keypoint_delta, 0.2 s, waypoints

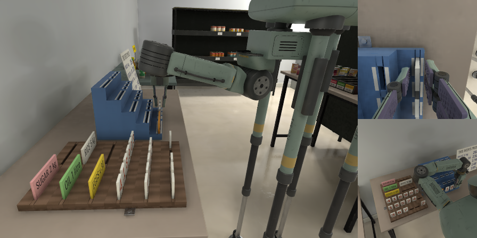R -84 358 1067, 0 100 0, 100 0 6, 24. Base. Camera 400, 1 38 92, 100 -3 0

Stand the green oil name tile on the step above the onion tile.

R500482499
